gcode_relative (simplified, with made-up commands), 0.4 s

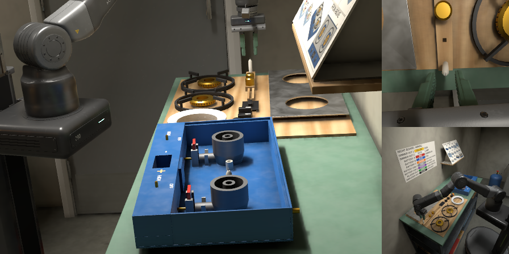R 450 599 918, 0 0 -100, -95 -31 0, 28. Base. Camera 1037 -1394 1416, -36 87 -34, 93 35 -8

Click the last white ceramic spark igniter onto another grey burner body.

G91 G1 X0.8 Y0.1 Z-32.8
